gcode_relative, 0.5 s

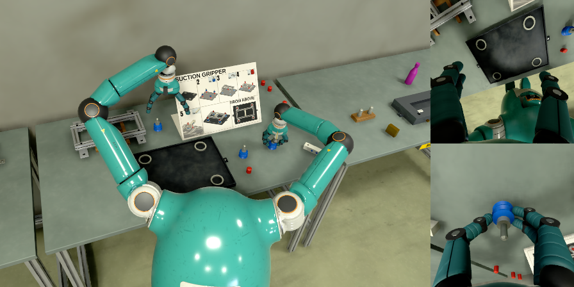R 609 -251 32, 18 -1 -98, 10 99 0, 32, tips 0 -24 145, 12 25 147, -12 24 146. L 446 211 324, 0 0 -100, 0 -100 0, 126, tips 0 75 145, 12 -74 147, -12 -74 147. Base. Camera -606 23 1242, 70 0 -72, 6 -100 6

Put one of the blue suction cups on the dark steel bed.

T1 G91 G1 X-0.7 Y0.7 Z12.7 A0.0 B0.0 C0.0 S16.5
T1 M100 (thumb) 0.0 1.1 0.3
